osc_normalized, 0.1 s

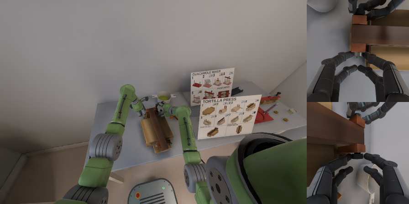R 602 -173 95, 70 37 -61, 64 5 77, 26, tips 18 -20 147, 18 22 146, -18 22 146, -18 -20 147. L 590 -44 92, 3 -31 -95, -100 -9 0, 19, tips 18 17 146, 18 -18 147, -18 -8 143, -18 7 143. Base. Camera 111 -18 730, 66 -15 -74, -22 -98 0

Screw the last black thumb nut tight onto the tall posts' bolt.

[-0.001, 0.002, -0.003, -0.010, 0.132, 0.002, 0.65, 0.000, 0.000, 0.000, 0.000, -0.009, 0.000, 0.000, -0.009, 0.000, 0.000, 0.007, 0.000, 0.000, 0.000, 0.000, 0.000, 0.000, 0.000, 0.95, 0.000, 0.000, 0.000, 0.000, 0.000, 0.000, 0.000, 0.000, 0.000, 0.000, 0.000, 0.000, 0.000, 0.000, 0.000]
